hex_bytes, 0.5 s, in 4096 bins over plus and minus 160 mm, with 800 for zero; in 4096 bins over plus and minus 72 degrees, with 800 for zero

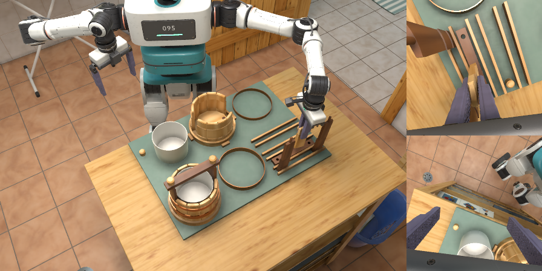R -339 1002 973, 0 100 0, 71 0 70, 128. L 345 1138 823, 0 100 0, -29 0 96, 14. Base. Camera 1282, -2 81 58, 100 2 0

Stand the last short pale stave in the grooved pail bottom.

800800800800800800000C31C488018087F9CADFFF800800800
